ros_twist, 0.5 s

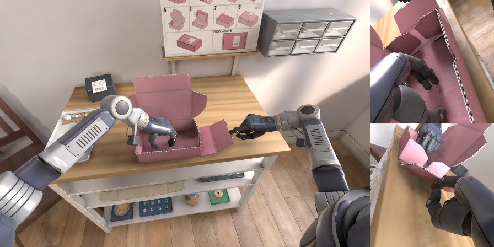R 494 -340 784, 18 45 -87, 32 81 49, 0, tips 33 78 94, 29 110 121, 5 40 64, -10 38 58, -22 37 54. L 528 -39 798, 4 0 -100, -7 100 0, 37, tips 15 -22 124, 24 -74 125, 6 -73 125, -10 -40 66, -21 -39 60. Base. Head -14 46. Camera 110 -21 1336, 67 -17 -72, -24 -97 0

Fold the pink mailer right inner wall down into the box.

right_twist: {linear: {x: 0.020, y: 0.101, z: 0.098}, angular: {x: -0.52, y: 0.14, z: 0.17}}
right_gripper: {position: 0.000}
right_thumb: {thumb_x: 0.000, thumb_y: 0.000, thumb_z: 0.000}
right_index: {index_x: 0.000, index_y: -0.002, index_z: 0.000}
right_middle: {middle_x: 0.000, middle_y: 0.000, middle_z: 0.000}
right_ring: {ring_x: 0.000, ring_y: 0.000, ring_z: 0.000}
right_little: {little_x: 0.000, little_y: 0.000, little_z: 0.000}
left_twist: {linear: {x: 0.000, y: 0.000, z: 0.000}, angular: {x: 0.00, y: 0.00, z: 0.00}}
left_gripper: {position: 0.043}
left_thumb: {thumb_x: 0.001, thumb_y: 0.003, thumb_z: -0.002}
left_index: {index_x: 0.000, index_y: 0.000, index_z: 0.000}
left_middle: {middle_x: 0.000, middle_y: 0.000, middle_z: 0.000}
left_ring: {ring_x: 0.000, ring_y: 0.000, ring_z: 0.000}
left_little: {little_x: 0.000, little_y: 0.000, little_z: 0.000}
cmd_vel: {linear: {x: 0.000, y: 0.000}, angular: {z: 0.000}}
head: {pan: 0.00, tilt: 0.00}
